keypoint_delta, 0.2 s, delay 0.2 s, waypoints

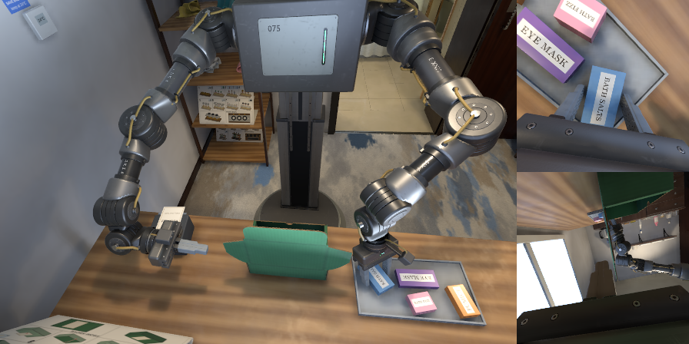R -208 640 352, 98 17 -14, 14 0 99, 0. L 251 790 329, 13 95 -28, -91 0 -41, 60. Base. Camera 817, -7 72 69, 99 10 0

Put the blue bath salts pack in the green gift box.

R500500500499500496500500505 L500487501511500503489500493
